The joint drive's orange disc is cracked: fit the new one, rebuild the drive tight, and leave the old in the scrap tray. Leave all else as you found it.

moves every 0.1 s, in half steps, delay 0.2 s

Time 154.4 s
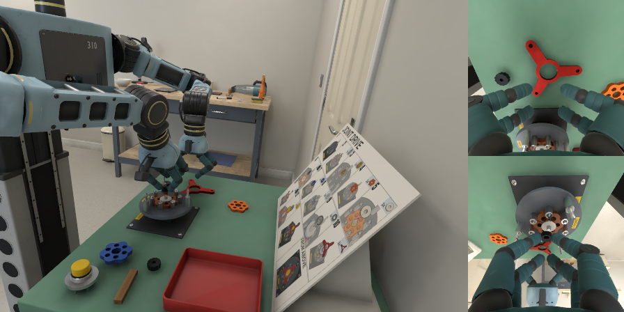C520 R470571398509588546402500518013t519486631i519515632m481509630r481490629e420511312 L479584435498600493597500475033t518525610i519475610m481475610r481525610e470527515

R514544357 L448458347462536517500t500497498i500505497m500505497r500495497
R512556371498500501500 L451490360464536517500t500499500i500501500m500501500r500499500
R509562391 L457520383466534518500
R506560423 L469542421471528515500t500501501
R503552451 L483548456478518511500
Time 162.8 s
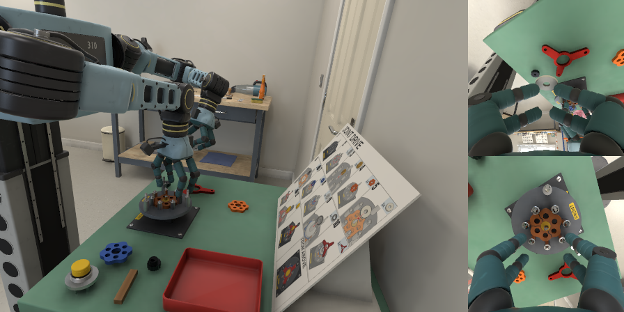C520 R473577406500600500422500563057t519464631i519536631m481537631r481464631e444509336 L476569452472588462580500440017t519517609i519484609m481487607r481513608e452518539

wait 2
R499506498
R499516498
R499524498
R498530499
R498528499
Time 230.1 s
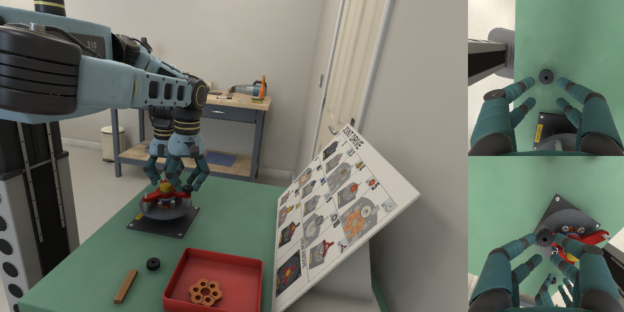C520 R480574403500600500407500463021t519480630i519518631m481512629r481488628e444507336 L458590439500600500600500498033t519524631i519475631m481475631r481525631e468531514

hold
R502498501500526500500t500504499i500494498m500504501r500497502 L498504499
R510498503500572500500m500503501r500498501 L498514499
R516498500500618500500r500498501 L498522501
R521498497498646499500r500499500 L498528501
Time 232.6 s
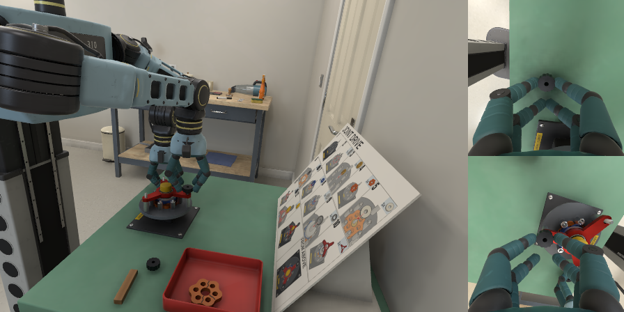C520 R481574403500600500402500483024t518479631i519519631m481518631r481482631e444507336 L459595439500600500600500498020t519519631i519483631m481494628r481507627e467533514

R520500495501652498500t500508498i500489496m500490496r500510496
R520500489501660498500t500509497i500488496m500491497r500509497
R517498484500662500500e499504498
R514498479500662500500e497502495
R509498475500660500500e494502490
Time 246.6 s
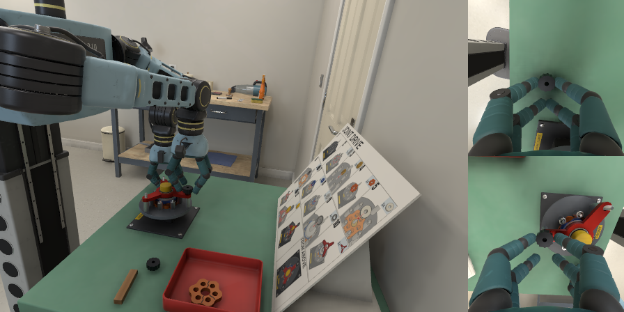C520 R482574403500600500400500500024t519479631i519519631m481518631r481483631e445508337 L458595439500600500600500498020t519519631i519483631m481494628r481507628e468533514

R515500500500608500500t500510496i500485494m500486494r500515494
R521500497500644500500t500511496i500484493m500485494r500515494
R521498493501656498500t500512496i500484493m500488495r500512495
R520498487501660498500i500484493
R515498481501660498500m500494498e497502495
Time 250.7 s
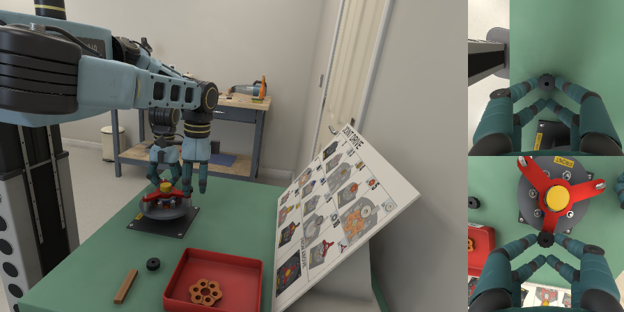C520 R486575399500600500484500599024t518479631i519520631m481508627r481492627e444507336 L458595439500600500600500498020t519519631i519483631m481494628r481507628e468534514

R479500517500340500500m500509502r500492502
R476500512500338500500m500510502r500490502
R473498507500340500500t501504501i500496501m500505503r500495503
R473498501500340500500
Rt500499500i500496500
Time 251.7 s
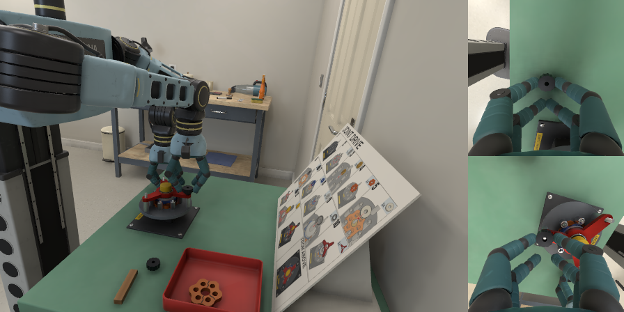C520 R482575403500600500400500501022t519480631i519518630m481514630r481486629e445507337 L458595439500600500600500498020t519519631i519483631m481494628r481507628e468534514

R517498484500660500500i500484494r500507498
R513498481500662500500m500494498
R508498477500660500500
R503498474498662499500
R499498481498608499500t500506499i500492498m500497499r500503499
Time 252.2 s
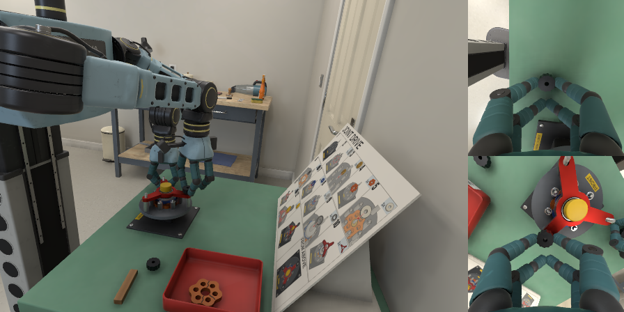C520 R486575401500600500453500588020t518481630i519517630m481506627r481494627e445508337 L459595439500600500600500498020t519519631i519483631m481494628r481507628e468534514

R497498497500516500500t500499500i500499500m500500499r500500499
R495498511500426500500t500497500i500502500m500502500r500498500
R490498520500370500500t500496500i500503500m500504500r500496500e507494512
R488498522500348500500i500502499e507492512
R484500521500340500500
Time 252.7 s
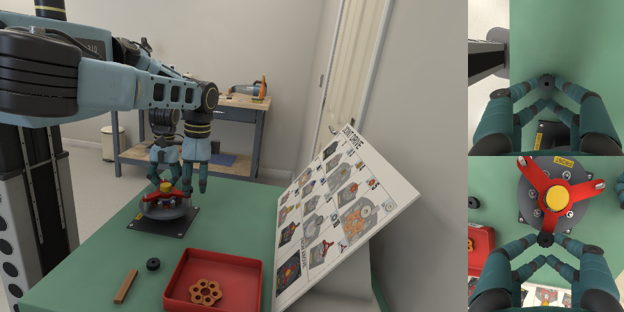C520 R486575399500600500484500599024t518479630i519520631m481508627r481492627e444508336 L458595439500600500600500498020t519519631i519483631m481494628r481507628e468534514

R481500518500340500500t500501500i500501500m500508502r500491502
R476500512500340500500t500500501i500502500m500510503r500490503
R473498507500340500500t500504501i500497501m500506504r500494504
R473498501500338500500
R476498498500364500500t500501500
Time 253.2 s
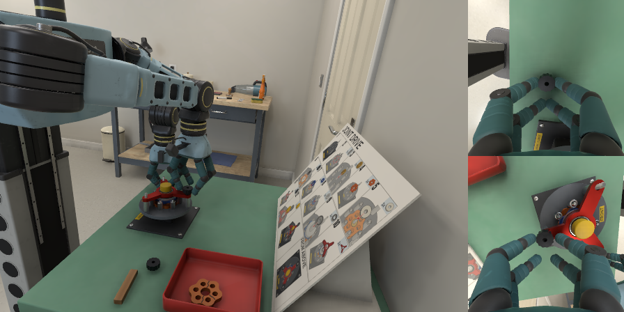C520 R483575403500600500405500533028t518478631i519521630m481516629r481483629e445507338 L459595439500600500600500498020t519519631i519483631m481494628r481507628e468534514

R484500498500412500500t500503498i500498499m500498499r500502499
R490500499t500507497i500493497m500492497r500507497
Rt500512496i500487494m500486494r500514494
R496498501500496500500t500510497i500487495r500512495
Rt500506499i500493498m500498499r500503499
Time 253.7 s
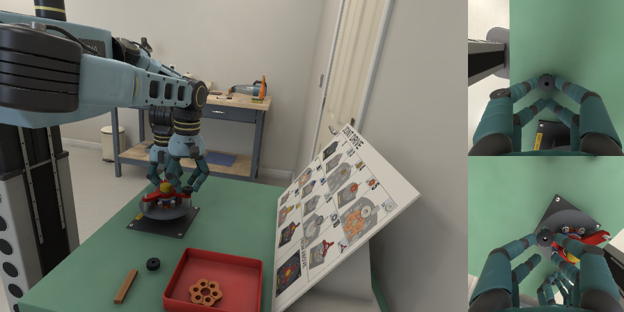C520 R480575403500600500407500463022t518480631i519518630m481514630r481486630e444507336 L459595439500600500600500498020t519519631i519483631m481494628r481507628e468534514

Rt500504499i500495499m500504502r500496502
R498498499500508500500
R506498502500548500500i500494498m500502501r500498501
R512498501500596500500t500506498i500492497m500499499r500501499
R518498501500634500500t500505499i500494498m500500499r500500499e506496510
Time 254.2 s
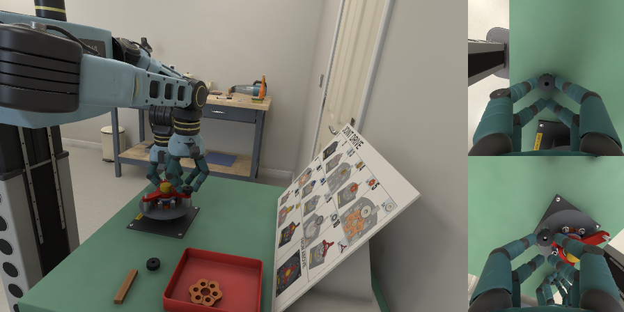C520 R480575403500600500407500464022t518480631i519518630m481510629r481490629e444507336 L459595439500600500600500498020t519519631i519483631m481494628r481507628e468534514

R522498496501652498500e504498507
R521498491501658498500t500507498i500493498m500499500r500501500e503496505
R518498486500660500500t500508497i500490496m500497499r500503499
R515498481500662500500t500509497i500488496m500495499r500505499
R510500478500662500500t501510497i500487495m500494498r500506498
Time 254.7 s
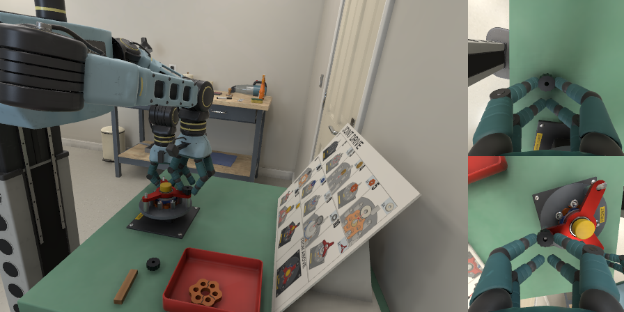C520 R484575402500600500414500551022t518481631i519518630m481509628r481490628e445507338 L459595439500600500600500498020t519519631i519483631m481494628r481507628e468534514

R505498474500662500500t501511496i500485494m500494497r500506497
R500498477500644500500t500508497i500489496m500496498r500504498
R497498489500564500500t500502500i500496499m500499500r500501500
R495498505500470500500t500498500i500501500m500502500r500498500
R493498517500392500500t500496500i500503500m500504500r500496500
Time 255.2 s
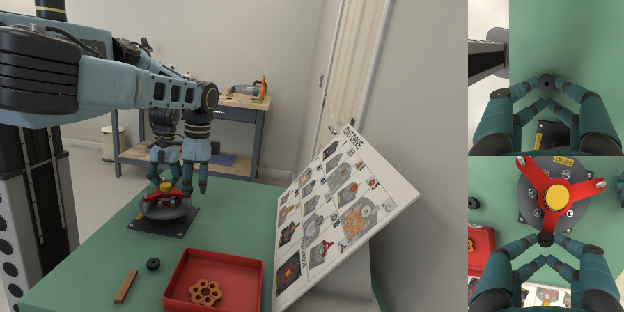C520 R487575398500600500502500600021t518481630i519518630m481506627r481494627e444508336 L459595439500600500600500498020t519519631i519483631m481494628r481507628e468534514

R490498522500354500500t500496500i500503500m500505500r500495500
R486498523500342500500
R482500520500340500500t500499500i500501500m500508502r500493502
R477500515500340500500i500501500m500509503r500491503e501494502
R475500510500340500500t500504501i500496501m500505504r500495504e499494498 Lt500490497i500515495
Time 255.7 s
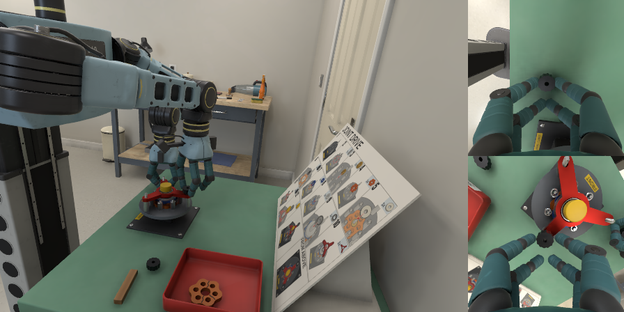C520 R485575401500600500436500577028t518477631i519522631m481511627r481489627e445508337 L458595439500600500600500498020t519519631i519483631m481494628r481507628e468534514

R474498503500340500500e497492495
R475498500500356500500t500504500e496492491
R488500499500436500500t500502499i500498499m500498499r500502499
R502500501500530500500t500506497i500492496m500492496r500508496
R515498500500608500500t500510496i500485494m500485494r500515494
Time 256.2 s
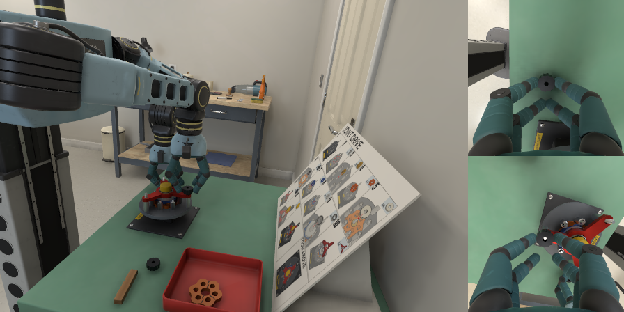C520 R481575403500600500402500482023t518480632i519519632m481517631r481483631e445507337 L458595439500600500600500498020t519519631i519482631m481494628r481507628e468534514

R519498497500644500500t500511496i500485494m500486494r500514494
R521498493501658498500t500512496i500484494m500489496r500511496
R518498486501660498500i500484494
R515498483500660500500
R512498478500660500500
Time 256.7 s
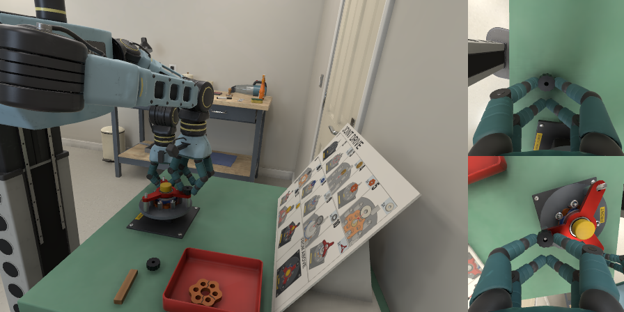C520 R484575402500600500414500551020t518481630i519517630m481506627r481494627e445507338 L459595439500600500600500498020t519519631i519482631m481494628r481507628e468535514

R506498477500660500500
R502498478500646500500t501509498i500487496m500495498r500505498
R499498489500564500500t500503499i500495498m500498499r500502499
R497498505500470500500t500499500i500501500m500501500r500499500
R493498517500392500500t500496500i500503500m500503500r500497500e508494515
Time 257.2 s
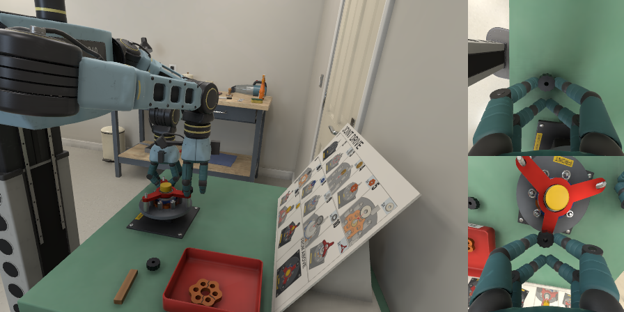C520 R487575398500600500502500600020t518481631i519518631m481506627r481494627e444508336 L459595439500600500600500498020t519519631i519482631m481494628r481507628e468535514

R490498522500356500500t500496500i500503500m500504500r500496500
R486498521500344500500
R481498518500340500500m500507501r500493501
R478498513501340498500t500501500i500501500m500509502r500491502
R475498510501340498500t501504501i500496501m500506504r500494504
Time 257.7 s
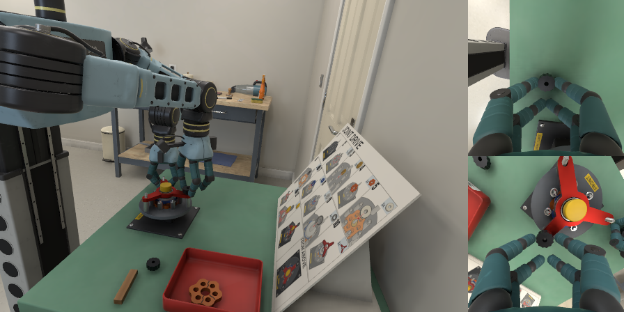C520 R485575401500600500436500577028t518477631i519521631m481510627r481490627e445507337 L458595439500600500600500498020t519519631i519482631m481494628r481507628e468534514

R474500505500340500500i500496500
R473500501500348500500t500502500m500501502
R480500499500388500500t500502498i500497498m500498499r500502499
R486498498500436500500t500507497i500490496m500491496r500509496
Rt500511495i500484493m500485493r500515493
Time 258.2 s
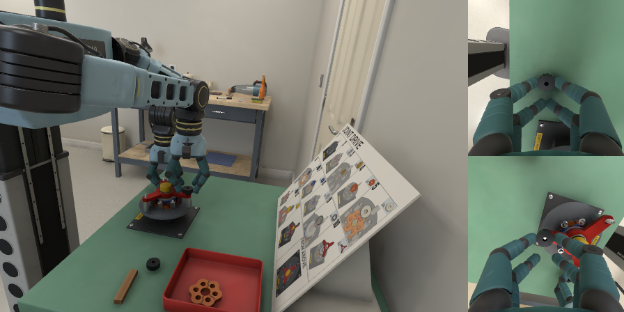C520 R481575403500600500402500481024t519479632i519519631m481517631r481483631e445507337 L459595439500600500600500498020t519519631i519482631m481494628r481507628e468534514

R496498499500492500500t500509498i500487496m500489496r500510496
Rt500506499i500492498m500498500r500502500
Rt500504499i500494498m500504502r500496502
hold
R502500501500526500500
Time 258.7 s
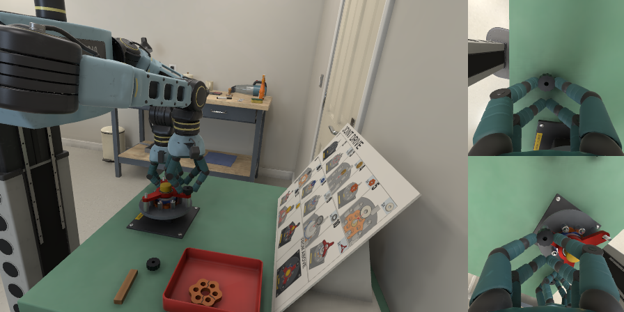C520 R480575403500600501407500462021t519480631i519518630m481507627r481492627e444507336 L459595439500600500600500498020t519519631i519482631m481494628r481507628e468534514

R510500501500572500500t500505499e506496510
R516498500500618500500
R521498497500646500500
R522500494500656500500t500506499i500491498m500498500r500502500
R520500487500660500500t500507498i500490497m500497499r500503499
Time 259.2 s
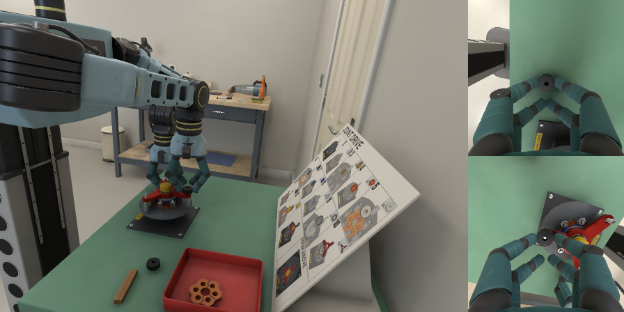C520 R482575403500600500400500500022t519480631i519518630m481510628r481490628e445507337 L459595439500600500600500498020t519519631i519482631m481494628r481507628e468534514

R517500482500660500500t500509497i500488496m500495498r500505498
R512498478500660500500t500510497i500486495m500494498r500506498
R507498475500660500500t500511496i500484493m500494497r500506497
R503498474500662500500i500483493m500494497r500506497
R499500481500610500500t500505498i500491497m500498499r500502499e494500490
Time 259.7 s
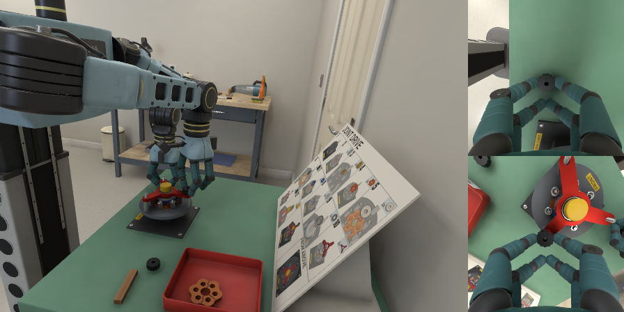C520 R486575401500600500453500588021t518481631i519518631m481507627r481493627e445508337 L459595439500600500600500498020t519519631i519482631m481494628r481507628e468534514

R495498497500518500500t500499500i500500501m500501500r500499500e499494498
R493498511500428500500t500497500i500502500m500503500r500497500
R490498520500372500500t500495501i500504500m500505501r500495501
R488500522500350500500t500502500i500495499m500504503r500496503
R484500521500344500500t500508498i500487496m500498500r500502500
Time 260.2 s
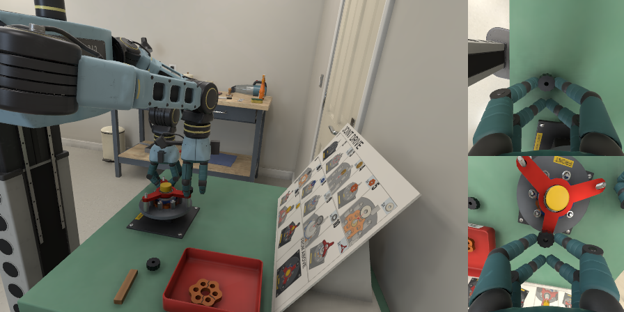C520 R486575399500600500475500597026t518478631i519520631m481509627r481491627e444508336 L458595439500600500600500498020t519519631i519482631m481494628r481507628e468534514

R488500513500394500500t500513496i500481493m500490497r500510497
R498498501500484500500t500512496i500482493m500487495r500513495
R506498491500572500500
R510498484500628500500
R508498477500650500500
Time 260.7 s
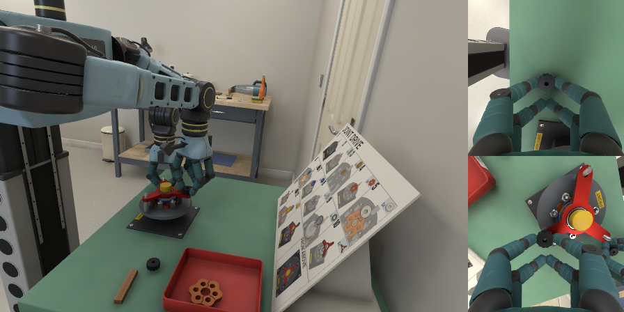C520 R485575402500600500426500567020t518481630i519517630m481506627r481494627e445508338 L458595439500600500600500498020t519519631i519482631m481494628r481507628e468534514

R504498476500656500500e492498485
R501498482500606500500t500505498i500491497m500496498r500504498
R499498498498516499500t500499500i500499500m500500499r500500499
R495498511498428499500t500497500i500502500m500502500r500498500
R493498519500372500500t500496500i500504499m500504500r500496500
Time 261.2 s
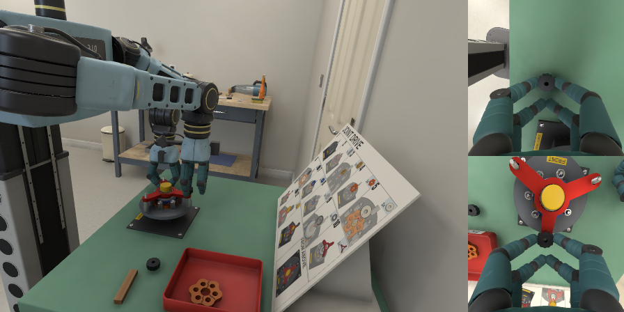C520 R487575398500600500506500600021t518481630i519517631m481506628r481494628e444508336 L459595439500600500600500498020t519519631i519482631m481494628r481507628e468534514

R488500522500350500500t500496500i500503499
R484500521500344500500t500498500
R479500517501342498500t501501500i500502500m500509502r500491502
R476498512500342500500m500511503r500489503
R475498508500342500500t501501501i500501501m500511503r500489503
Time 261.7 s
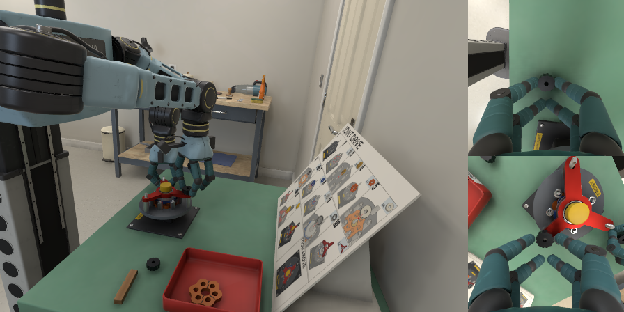C520 R485575402500600500429500571029t518476630i519521630m481510628r481490628e445508337 L459595439500600500600500498020t519519631i519482631m481494628r481507628e468534514

R475498501500342500500i500501501
R478500498500368500500m500504501
R484500498500414500500r500498500
hold
Rm500501500r500499500
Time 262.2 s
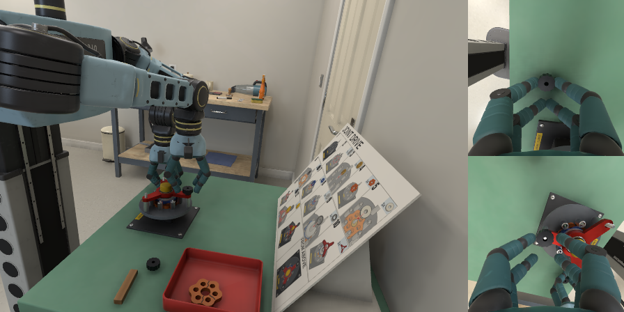C520 R481575403500600500403500477030t519477631i519523631m481522631r481478631e444507337 L459595439500600500600500498020t519519631i519482631m481494628r481507628e468534514

Rm500501500
hold
Rt500505500i500495500m500495500r500504500
Rm500495500
Rt500505500i500495500r500504500
Rt500503499i500497499m500498499r500502499
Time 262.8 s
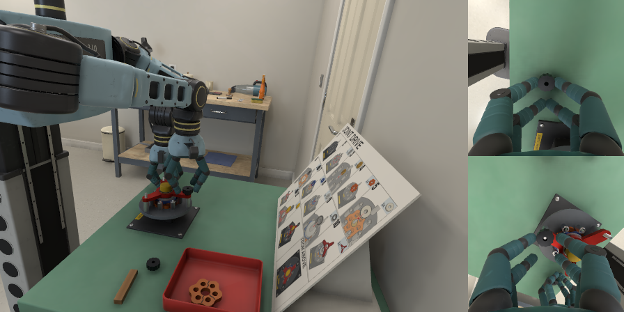C520 R480575403500600500406500466026t519479631i519521631m481521631r481479631e444507336 L459595439500600500600500498020t519519631i519482631m481494628r481507628e468534514

Rt500507497i500491496m500493497r500508497
Rt500511496i500485494m500486495r500514495
R498498499500506500500t500512495i500483493m500486494r500514494
R502498501500540500500t500513496i500483494m500488496r500512496e503496505
R510498501500578500500r500506498
R515498500500610500500t500513496m500496499
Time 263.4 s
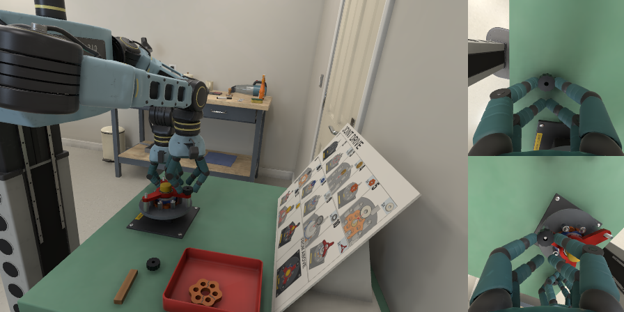C520 R480575403500600500406500466021t519481631i519518630m481508627r481492627e444507336 L459595439500600500600500498020t519519631i519482631m481494628r481507628e468534514

R518498496500626500500
R516498494500630500500t500512496i500485494r500503499
R515498492500618500500t500508497i500489496m500498499r500502499
R503498497501546498500t500503499i500496499m500499500r500501500
R491498502501464498500t501499500i500501500m500501500r500499500
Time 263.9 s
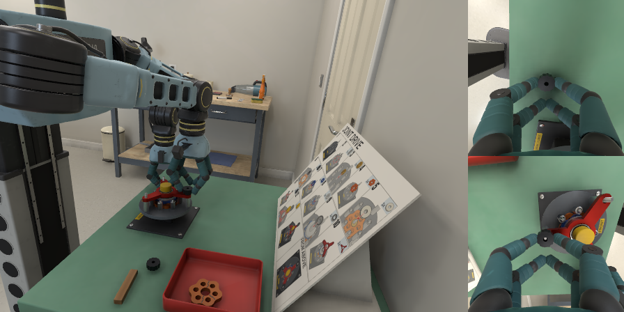C520 R484575403500600500405500531020t518481631i519517631m481506627r481493627e445508338 L459595439500600500600500498020t519519631i519482631m481494628r481507628e468534514

R480498505500396500500t501497500i500503500m500503500r500497500
R476498504500372500500t501496500i500504500m500505500r500495500
R481500503500398500500t500497500m500504500r500496500
Ri500501500
Rt500501500i500501500m500507502r500494502
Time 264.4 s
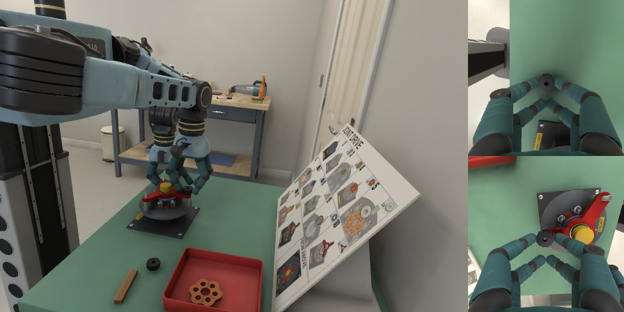C520 R483575403500600500401500516026t519478631i519520631m481509627r481491627e445508337 L458595439500600500600500498020t519519631i519482631m481494628r481507628e468534514

Rt500501500m500509503r500492503
R498498499i500501500m500509503r500491503
Rm500507502r500493502
Rt500505500i500496500m500498501r500501501
Rm500497501
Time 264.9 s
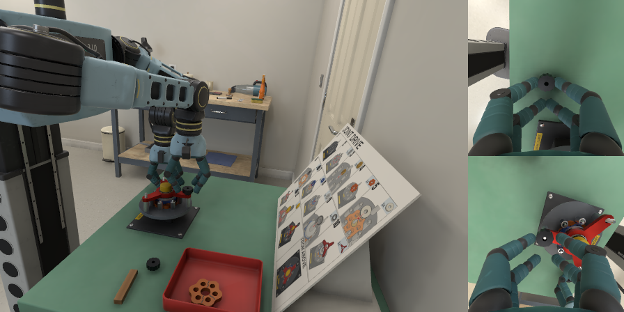C520 R481575403500600500400500490029t518477631i519522631m481518630r481482630e445508337 L459595439500600500600500498020t519519631i519482631m481494628r481507628e468534514

Rt500505500r500503501
Rt500499499i500496500m500496500r500503500
Rt500502499i500499500m500499500r500499500
Rt500510497i500487496m500488496r500512496
Rt500519493i500476489m500477489r500523489
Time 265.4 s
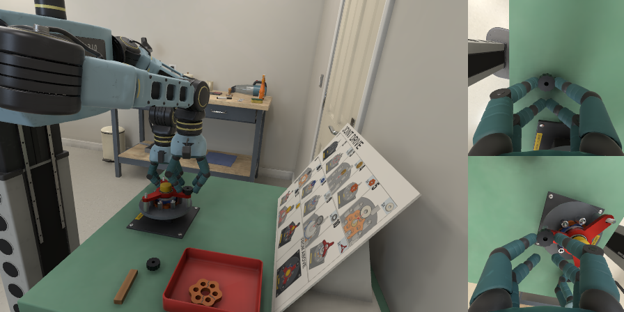C520 R482575403500600500400500490024t518479631i519519631m481516631r481483631e445508337 L459595439500600500600500498020t519519631i519482631m481494628r481507628e468534514

Rt500524490i500469483m500470483r500530484
R500498500500518500500i500469483m500478486r500522487e503492503
R504498499500548500500t500523490i500468483
R509498498500578500500m500481488
R512498495500598500500
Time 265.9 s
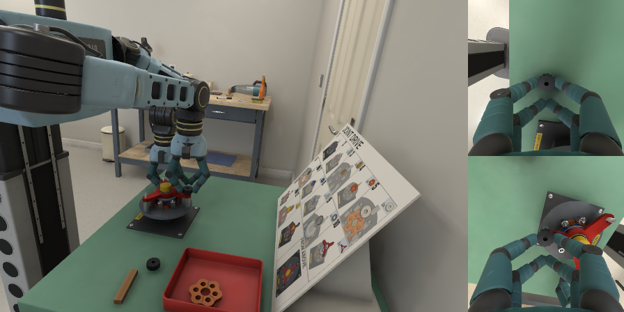C520 R482575403500600501400500494019t518482631i519517630m481505627r481494627e445507337 L459595439500600500600500498020t519519631i519482631m481494628r481507628e468534514

R510498492500588500500
R505498491500560500500
hold
R497498495498514499500
hold
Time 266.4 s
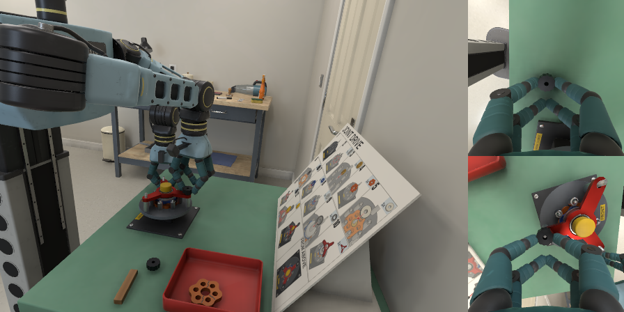C520 R484575403500600501411500545019t517482631i519516631m481505627r481494627e445507338 L459595439500600500600500498020t519519631i519482631m481494628r481507628e468535514

R497500497
hold
Rt501518493i499476488m500485491r500515492
R495498497t500506498i500491497m500495497r500505497
Rt500499500i500501500m500501500r500499500
R495496497t500497500i500503500m500503500r500497500 L499498498
Rt500495500i500505500m500505500r500495500 L498494499
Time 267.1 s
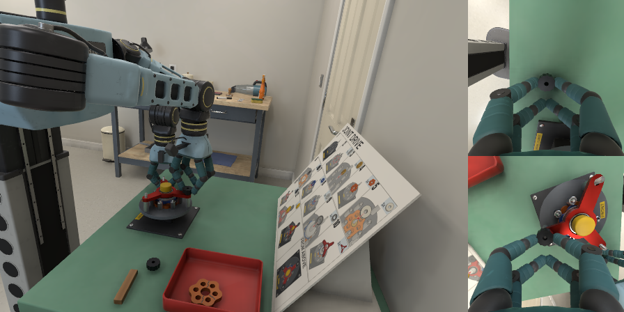C520 R484575403500600500412500547019t517482631i519517631m481505627r481494627e445507338 L459595439500600500600500498020t519519631i519482631m481494628r481507628e468535514

R499494498t501494500i500507500m500513502r500488502 L498490499
R498492499t502494500i500505500m500514503r500487503 L498484499500502500500
R498484499t502499500m500513503r500488503 L497468497500508500500
R497476497500498500500m500508502r500492502 L498448491500516500500
R494470484500490500500 L497418474500532500500
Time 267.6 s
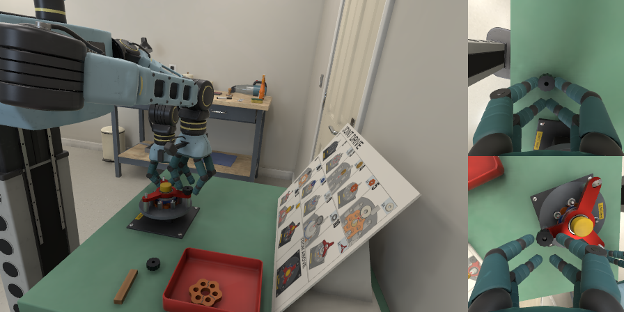C520 R484574402500600500412500547033t518474631i519523631m481516629r481484628e445507338 L458594439500600500600500498020t519519631i519482631m481494628r481507628e468534514

R488472466500478500500m500503501r500497501 L498396452500548500500
R476480434500456500500 L503386420500562500500
R466492404500432500500 L508392394502568501500
R457508376500416500500 L508416378502570501500
R453524361500406500500 L508446378500566500500
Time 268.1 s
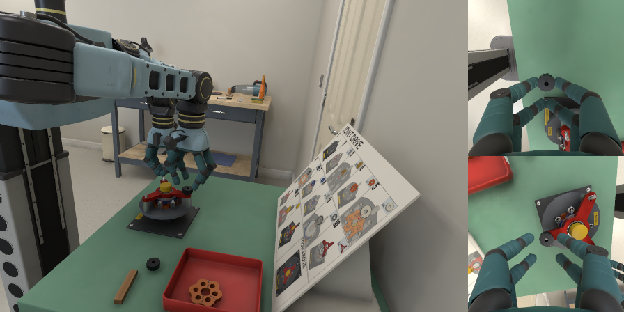C520 R483569398500600500408501538033t519475631i519524631m481524631r481476631e443505334 L459578433500600499597500475020t519519631i519482631m481494628r481507628e474529507

R451542358499402502500 L505484404500554500500
R453558365499402502500 L503510436498540499500
R458576385499402502500 L502518469
R464584410498408499500
R474578441498424499500e461518477
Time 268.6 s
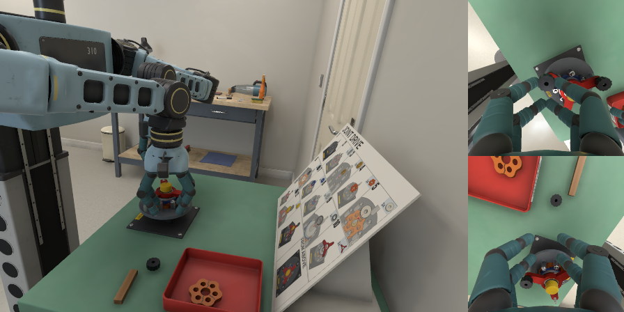C520 R474575372501600501402501478033t519475631i519524631m481524631r481476631e425507315 L460569412499600501579501438020t519519631i519482631m481494628r481507628e479525485

R484564467498444499500 L499502502
R492540485498468499500
hold
hold
hold
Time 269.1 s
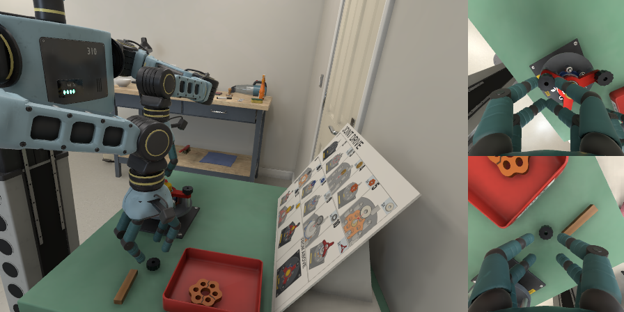C520 R470589360500600501424500435033t519475631i519524631m481524631r481476631e417511310 L461570410500600500576500435020t519519631i519482631m481494628r481507628e479525484

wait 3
R499498504
R501498504 L499498504
hold
hold
R499498504 L499500504
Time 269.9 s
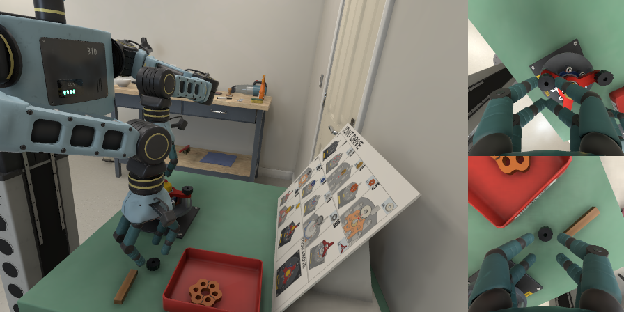C520 R470590360500600500425500433033t519475631i519524631m481524631r481476631e417511310 L461570410500600500576500435020t519519631i519482631m481494628r481507628e479525484

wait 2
R497510503e507494504 L499504504e498492501
R495520503 L499508504
R495528503 L499510504
R495528503 L497512503
R497520503 L498510501
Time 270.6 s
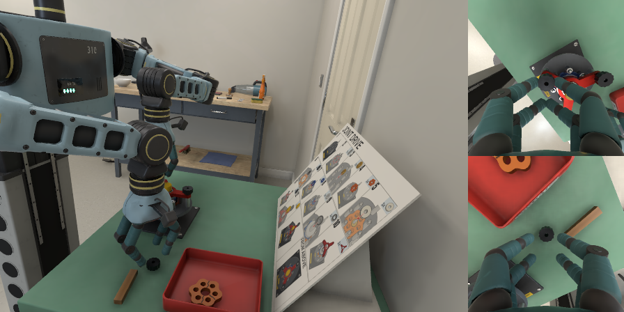C520 R470591360500600500426500433033t519475631i519524631m481524631r481476631e418510310 L461571411500600500576500435020t519519631i519482631m481494628r481507628e479525484

Rt500505500i500495500m500494500r500505500 L498510501
Rt500502500i500498500m500498500r500502500 L499510502
Rt500504499i500493498m500493498r500507498 L499510502
R499498502t500505500i500496500m500495500r500505500
Rt500504500
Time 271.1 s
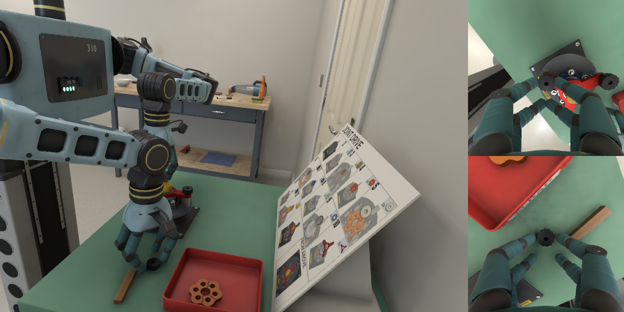C520 R469595360500600500425500433028t519478631i519522631m481521631r481478631e418511311 L461573411500600500576500435020t519519631i519482631m481494628r481507628e479525485

Rt500499501i500502501
Rm500497500r500503500
Rt500503499i500496499m500497499
Rt500507498i500490497m500493497r500507497
Rt500510497i500485496m500489496r500511496
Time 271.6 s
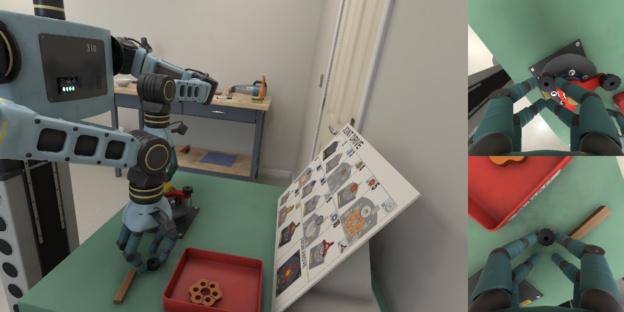C520 R469595360500600500425500433026t519479631i519521631m481516631r481483631e418511311 L461574411500600500576500435020t519518631i519482631m481494628r481507628e478526485

L496500507500528500500t500495498i500508497m500501499r500498499
Rt500509498i500487496 L491500512500574500500t500501500i500501500m500501500r500501500
L488502520500620500500i500499500m500499500
Rt500509497 L489502524500648500500
L493500527498660499500
